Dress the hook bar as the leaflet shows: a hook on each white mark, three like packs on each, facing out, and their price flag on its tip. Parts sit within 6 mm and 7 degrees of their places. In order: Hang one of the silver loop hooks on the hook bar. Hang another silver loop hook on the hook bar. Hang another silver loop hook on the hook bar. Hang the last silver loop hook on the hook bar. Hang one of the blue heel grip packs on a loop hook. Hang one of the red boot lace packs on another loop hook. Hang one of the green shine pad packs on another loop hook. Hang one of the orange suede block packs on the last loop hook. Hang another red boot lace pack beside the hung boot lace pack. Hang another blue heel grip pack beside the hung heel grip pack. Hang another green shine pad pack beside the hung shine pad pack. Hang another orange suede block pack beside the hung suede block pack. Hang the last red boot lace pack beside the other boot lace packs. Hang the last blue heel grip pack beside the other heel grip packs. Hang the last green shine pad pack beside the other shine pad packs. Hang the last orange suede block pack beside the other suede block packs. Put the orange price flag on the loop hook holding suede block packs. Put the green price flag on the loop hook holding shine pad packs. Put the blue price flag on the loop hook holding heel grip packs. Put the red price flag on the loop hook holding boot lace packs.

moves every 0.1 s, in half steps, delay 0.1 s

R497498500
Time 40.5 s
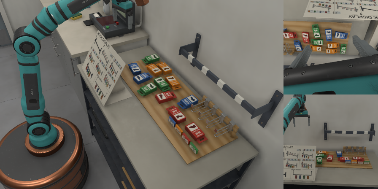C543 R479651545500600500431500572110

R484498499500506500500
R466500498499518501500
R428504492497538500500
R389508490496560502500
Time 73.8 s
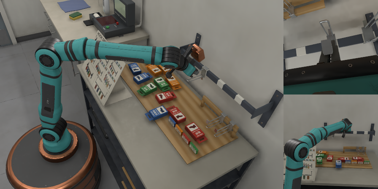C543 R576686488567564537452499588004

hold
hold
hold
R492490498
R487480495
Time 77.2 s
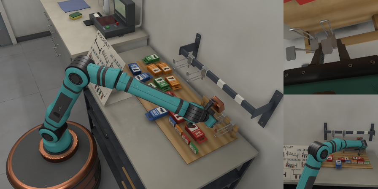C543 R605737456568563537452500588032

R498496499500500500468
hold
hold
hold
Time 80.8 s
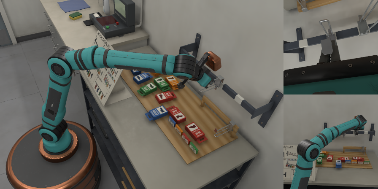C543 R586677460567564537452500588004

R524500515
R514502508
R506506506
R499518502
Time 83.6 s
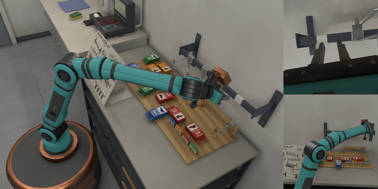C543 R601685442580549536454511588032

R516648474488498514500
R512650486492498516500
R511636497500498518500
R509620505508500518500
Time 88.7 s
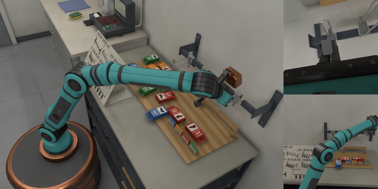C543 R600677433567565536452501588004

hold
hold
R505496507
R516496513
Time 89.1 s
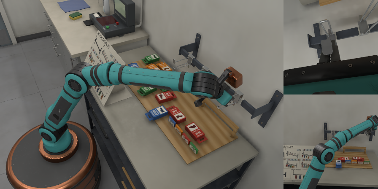C543 R600677433567564537452500588004

R523498517
R524502515
R515504510
R507508504
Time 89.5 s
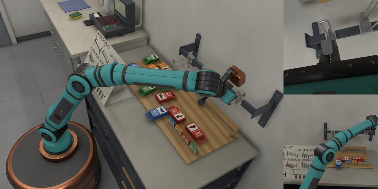C543 R604678436567564537452500588004

R499516502
R500526500
R499532502
R497530501
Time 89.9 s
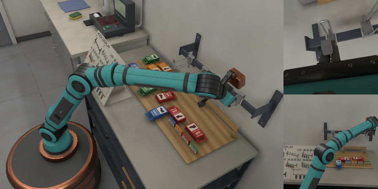C543 R605681436567564537452500588004

R497524501
R496516500
hold
hold
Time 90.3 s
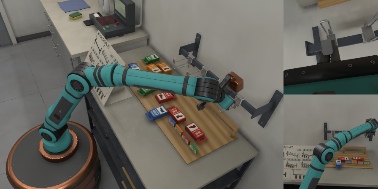C543 R604686436567564537452500588004

R498498499
hold
hold
R498498499500502500528
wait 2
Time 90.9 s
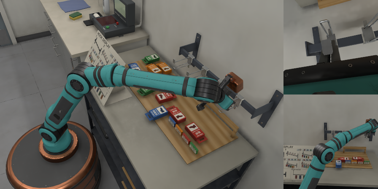C543 R605686436568564537452500588014

R496496500500500500500
R492490498
R487480495
R476462489
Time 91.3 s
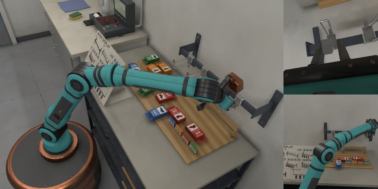C543 R605686436568564537453500588032

R466442484
R444436477488502501500
R418442474470508502500
R389470486454510505537
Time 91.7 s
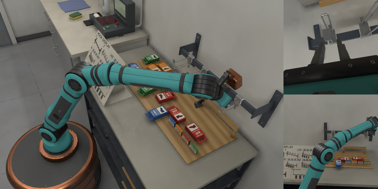C543 R600678433568565536453501588032

R368508506451508513500
R364548530455500522500
R370576550463496531500
R381588563469492534500
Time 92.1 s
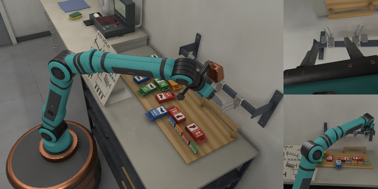C543 R579678433565575514455522587069

R388594573475490534500
R389594577478488534500
R390592578480488532500
R390590578482488531500
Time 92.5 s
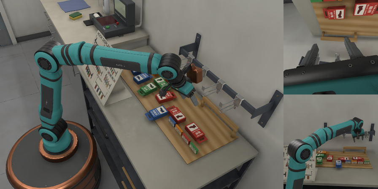C543 R560694445548587504446527580069

R391592576481488530500
R394596575481488531500
R399600575485492534500
R410608572488500540500
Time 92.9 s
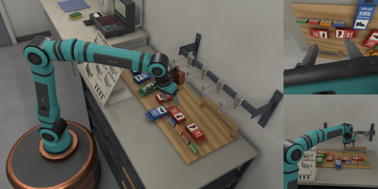C543 R541711458532595495436525573069

R425616572492514547500
R444614565494526550500
R467602556497538550500
R483580541500540543500
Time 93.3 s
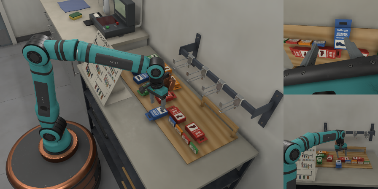C543 R527731471507599488435513575069

R495554526501534531500
R498530513502524518500
hold
hold
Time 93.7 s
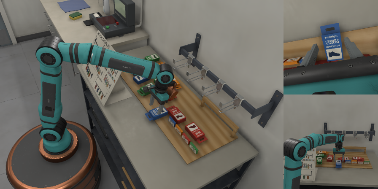C543 R526742476484598489450501587069

hold
hold
R496518498
R492538498502500501500
R490550497
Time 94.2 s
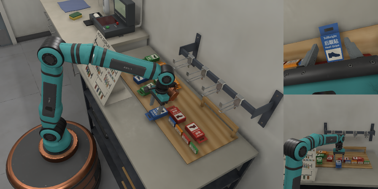C543 R525744476482598490452500588069

R490544497
R493528496500500500500
R495514497
hold
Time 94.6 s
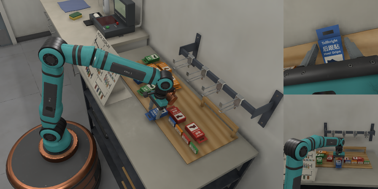C543 R524752476481598491452499588069

hold
hold
R497498501500500500491
hold
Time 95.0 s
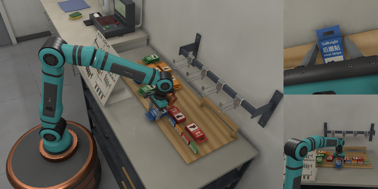C543 R524753476481598490452499588069

R497498501500500500491
hold
hold
hold
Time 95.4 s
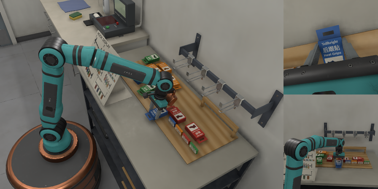C543 R524753476481598490452499588056

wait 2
R498486499500500500492
R498472499
R498450499
R497436501503506499500
R495430509517532498500
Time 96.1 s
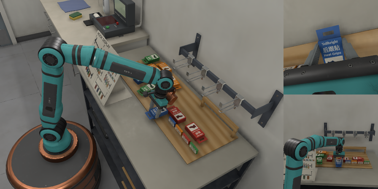C543 R524749476481598490452499588056

R495436518536562497500
R501446521550588497500
R511454523559600502500
R522458521566602506500
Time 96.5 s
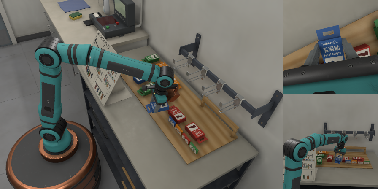C543 R524738478483598512480485597056

R529456520572600508500
R538450514575596508500
R542444511579594509500
R547444506585590511500
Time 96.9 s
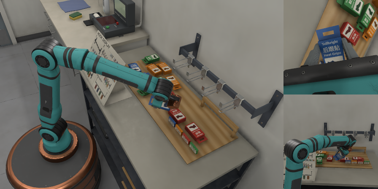C543 R529731481500583555536448577056

R550444501588586512500
R553446494590582516500
R554446488593578517500
R555446484596576520500
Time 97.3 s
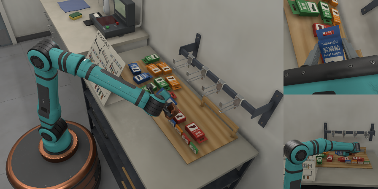C543 R538722482532548582568428516056

R555446478599572521500
R554444479602568522500
R555444480601564521500
R551448488593554519500
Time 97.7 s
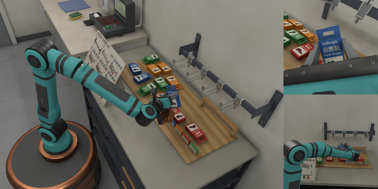C543 R548712479564507577568449448056

R547454498581544517500
R536466506560530514500
R525476510541520511500
R512486507
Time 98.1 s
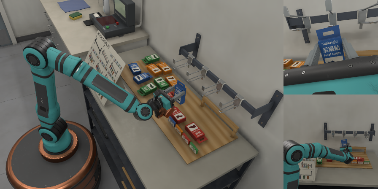C543 R557704478583482553552491415056

R504492505509504501500
hold
hold
R497498501500500500500
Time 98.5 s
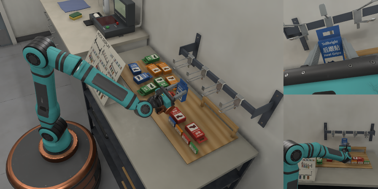C543 R559703479586479547548500412056

R497496501
R506490506497502501500
R514484512
R523484517497502501500
R526492519
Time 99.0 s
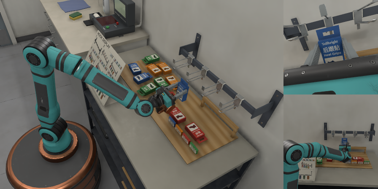C543 R560702480586480547548500412056

R531498519
R535502519
R546504525
R556500532
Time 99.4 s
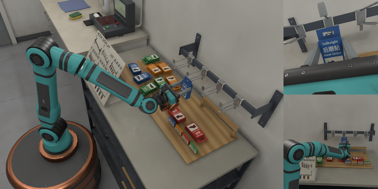C543 R566702483586481546547499412056

R562498537
R561498535
R545496526
R526496516
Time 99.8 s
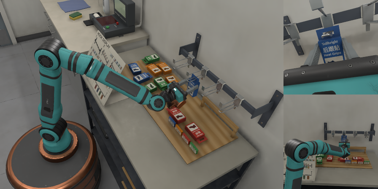C543 R576702489586481546547500412056

R510496507
hold
R499500502
hold
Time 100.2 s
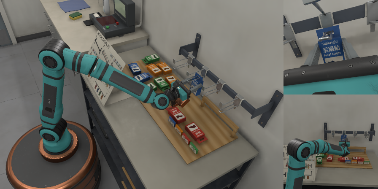C543 R580702491586481546547499412056

hold
hold
R498496499500500500513
hold
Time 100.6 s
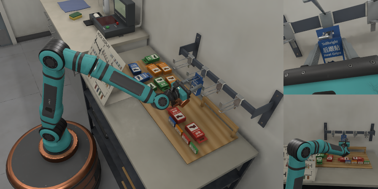C543 R580702491586481546547499412059

hold
R496498500
hold
R487498495
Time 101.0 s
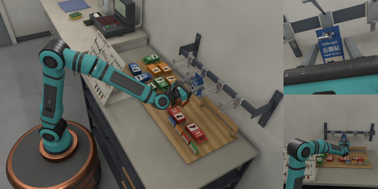C543 R580703491586481546547500412069

R476496490
R455496478
R442498473500498504500
R440516484494488524500
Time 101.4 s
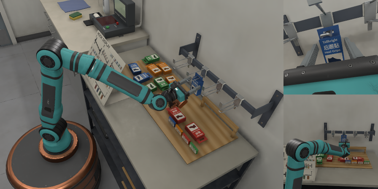C543 R576703489586481546547500412069

R448542499489478551500
R456570521485474572500
R458592531487478583500
R452602536489488586500
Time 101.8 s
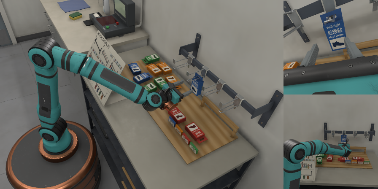C543 R567711489582509557556510418069

R444600535487496586500
R435590528486506583500
R429582525485514581500
R425570525481520579500
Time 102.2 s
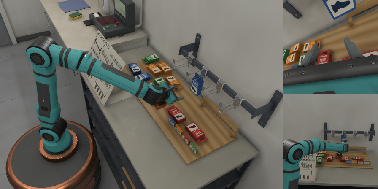C543 R558729495565551556546532417069

R425558529476522578500
R427546539461514571500
R436538548448504563500
R451530555440484542500
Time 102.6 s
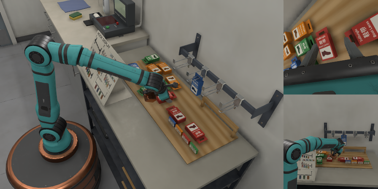C543 R545739501540583538522532408069

R467520556442470520500
R482510545454466504500
R489504532469472498500
R494500519484484499500
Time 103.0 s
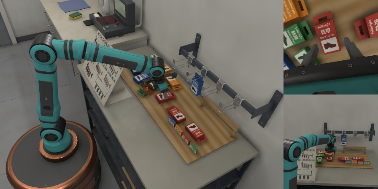C543 R540743509525596513533504406069

R495500509494492500500
hold
hold
hold
R504516502501500498500
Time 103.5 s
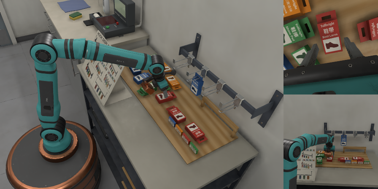C543 R540743511525596510538500408069

R509536504
R513548505
R510542506
R507526505
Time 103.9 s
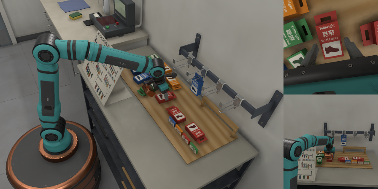C543 R542750511526596510538500408069

R503514503501500498500
hold
hold
hold
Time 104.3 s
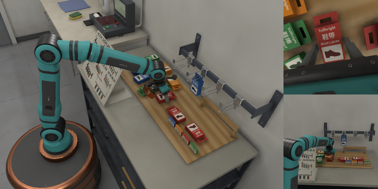C543 R542753512526596511538500408069

R498496499500500500491
hold
R498498499500500500491
hold
hold
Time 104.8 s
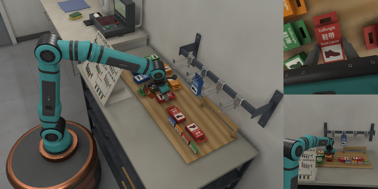C543 R542753512526596511538500408057

hold
R496486500500500500491
R496472500
R496450500
R493440497499496497500
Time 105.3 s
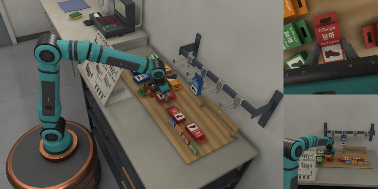C543 R542750512526596511538500408056

R466456477493480491500
R433480459488460482500
R400482459498450466500
R393466479513448455500
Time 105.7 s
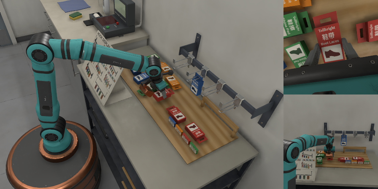C543 R536744508531595511551494414056

R420450510531460449500
R459444534540470448500
R495450546544484451500
R512456540544492454500
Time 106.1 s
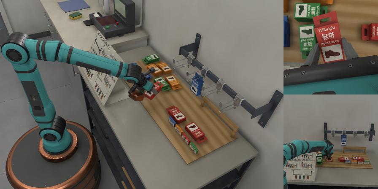C543 R523737510551578536568489427055

R515464525545500457500
R516472506548506460500
R514476491548512462500
R517472475547516462500
